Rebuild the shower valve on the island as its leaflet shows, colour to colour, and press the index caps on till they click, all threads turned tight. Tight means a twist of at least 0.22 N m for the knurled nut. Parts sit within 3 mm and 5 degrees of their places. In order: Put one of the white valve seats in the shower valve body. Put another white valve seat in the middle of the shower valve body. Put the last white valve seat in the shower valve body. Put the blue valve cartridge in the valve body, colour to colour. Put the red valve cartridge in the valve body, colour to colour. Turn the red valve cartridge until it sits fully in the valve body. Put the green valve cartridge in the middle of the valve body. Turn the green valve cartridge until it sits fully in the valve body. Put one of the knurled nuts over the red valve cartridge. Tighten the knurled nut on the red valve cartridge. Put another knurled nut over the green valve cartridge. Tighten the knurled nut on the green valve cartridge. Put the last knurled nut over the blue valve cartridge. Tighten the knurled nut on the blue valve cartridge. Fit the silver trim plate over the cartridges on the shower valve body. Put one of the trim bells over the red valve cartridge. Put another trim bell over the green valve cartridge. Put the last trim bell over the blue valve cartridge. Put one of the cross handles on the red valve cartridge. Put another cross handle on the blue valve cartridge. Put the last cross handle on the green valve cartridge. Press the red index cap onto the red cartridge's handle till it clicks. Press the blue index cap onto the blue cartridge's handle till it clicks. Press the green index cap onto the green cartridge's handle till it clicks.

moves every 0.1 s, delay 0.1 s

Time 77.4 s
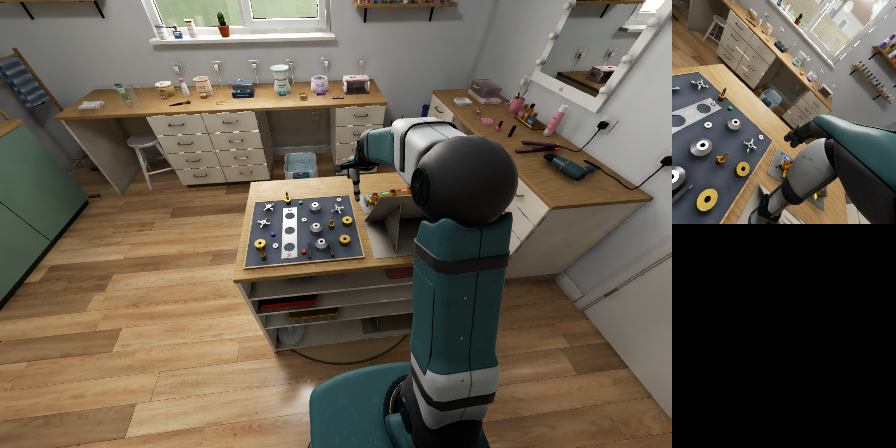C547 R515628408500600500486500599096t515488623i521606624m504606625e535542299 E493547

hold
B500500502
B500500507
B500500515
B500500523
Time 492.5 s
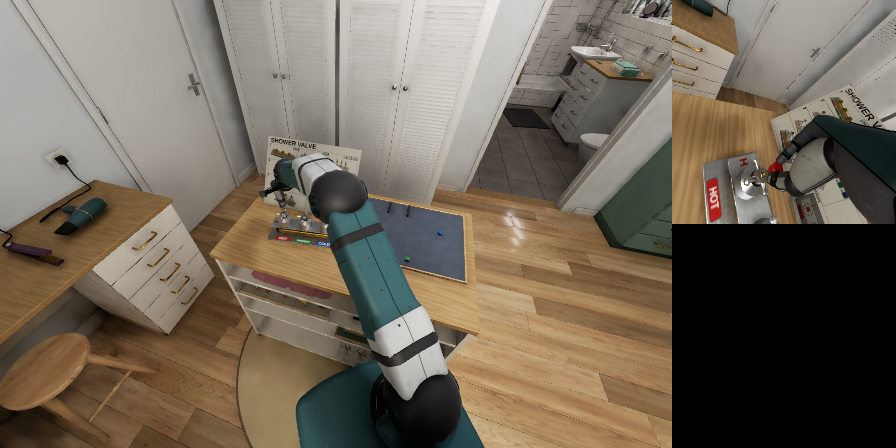C545 R448656427500600500455500589006t516531624i516559626m506545563e500573335 E484546

hold
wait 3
R500510504
R500519504501500501500
R500520505
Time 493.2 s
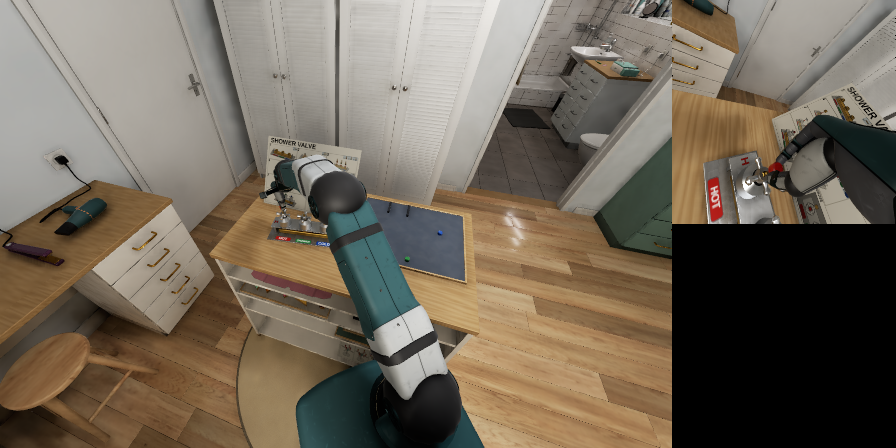C545 R448660427500600500455500589006t516531624i516559626m506545563e500574336 E484546

R501514504
R501507504
hold
R500503504
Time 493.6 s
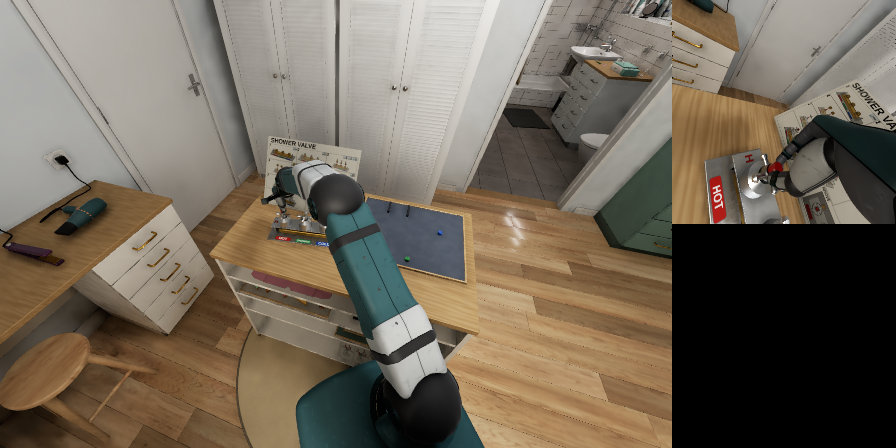C545 R448663427499600501455499589006t516531624i516559626m506545563e500575336 E484546

hold
hold
hold
hold
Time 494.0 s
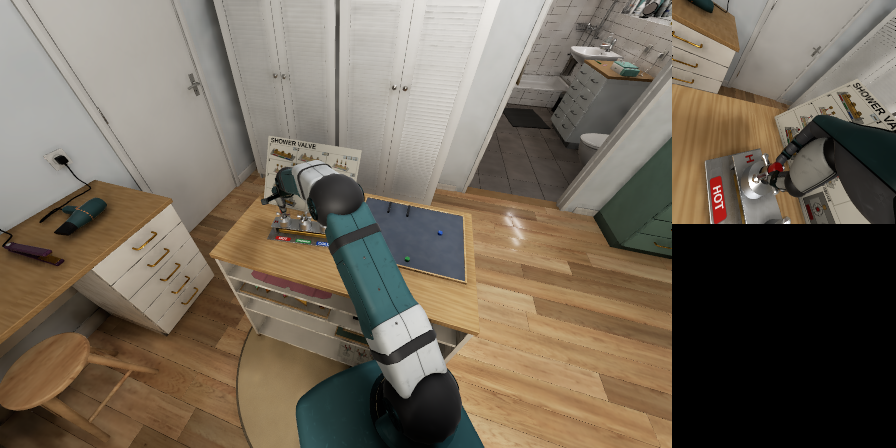C545 R448663427499600501455499589006t516531624i516559626m506545563e499575336 E484546

hold
Rt502519494i503484494m500500501
R501502504t504529488i505474488
R501507504t504533485i506470485
R501511504
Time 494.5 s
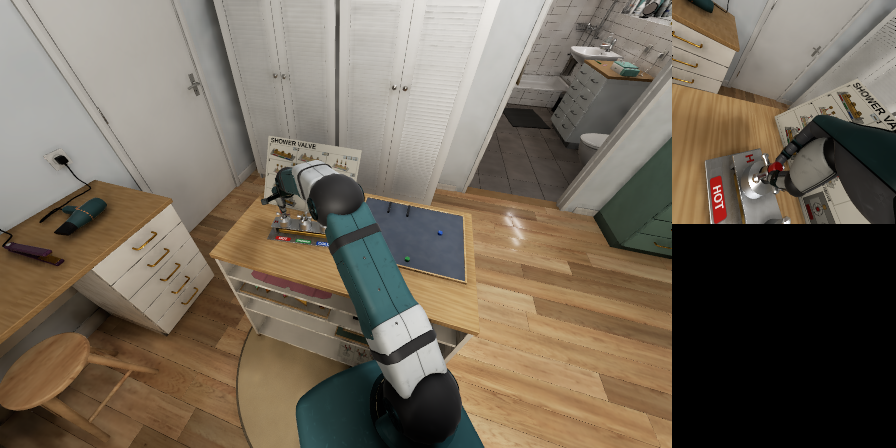C545 R448663427499600501455499589005t516532624i516558625m506545564e499576337 E484546

R501510504i506470485m500500499
Rt504531486
hold
hold
R500503504
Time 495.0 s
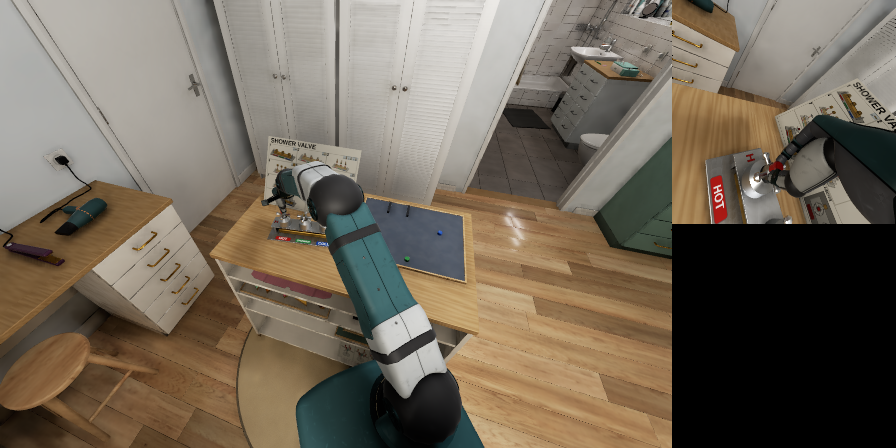C545 R447664427499600501455499589004t516533624i516558625m506545563e499576337 E484546

R500498504
R500498505
R501498504
hold
hold
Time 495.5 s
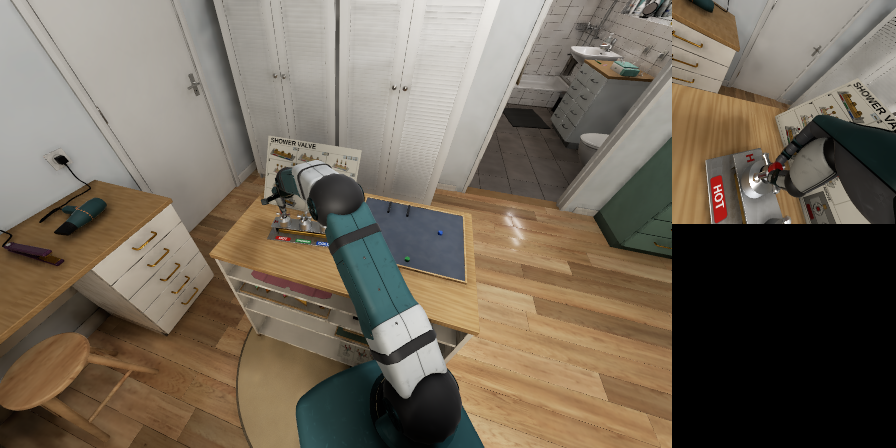C546 R448663427499600501455499589005t516532624i516558625m506545563e500575336 E484546

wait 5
R500499504t502517494i503484494
R500500504t500501500i500499500
Rt500498500i500502500
R501497504t500497500i499504500
R502488504t500494499i499509499m500500502
